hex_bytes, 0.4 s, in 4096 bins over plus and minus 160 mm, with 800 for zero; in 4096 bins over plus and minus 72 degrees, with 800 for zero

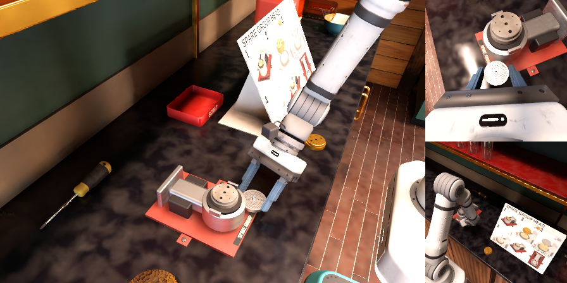R 103 550 461, -47 76 -45, -70 -1 71, 56. Base. Camera 1506, 2 65 76, 100 -2 0

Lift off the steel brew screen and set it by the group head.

7ED80481B8008008005A7800800800
